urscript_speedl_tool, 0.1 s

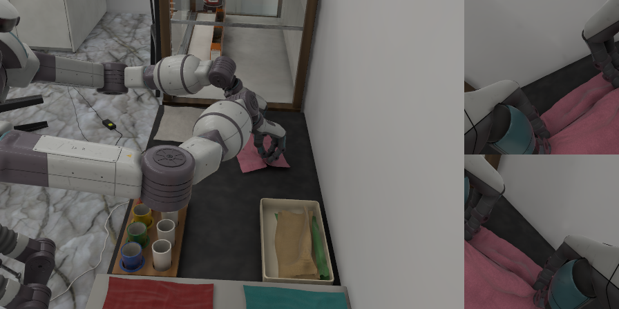R 164 885 1232, 1 100 0, 94 -1 35, 0, tips 22 50 152, 30 67 155, 6 63 153. L 119 885 1404, 0 100 0, -98 0 -21, 0, tips 21 -44 154, 28 -63 155, 6 -61 154. Base. Camera 927, 3 58 81, 100 -5 0

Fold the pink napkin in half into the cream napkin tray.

speedl(in_tool([-0.001, 0.000, -0.045, 0.00, 0.00, 0.00]), a=5) # right
rq_move(255) # right
set_thumb([0.000, 0.000, 0.000]) # right
set_index([0.000, 0.000, 0.000]) # right
set_middle([0.000, 0.000, 0.000]) # right
speedl(in_tool([-0.001, 0.001, -0.044, 0.00, 0.00, 0.00]), a=5) # left
rq_move(255) # left
set_thumb([0.000, 0.000, 0.000]) # left
set_index([0.000, 0.000, 0.000]) # left
set_middle([0.000, 0.000, 0.000]) # left
set_base([0.000, 0.000, 0.00])
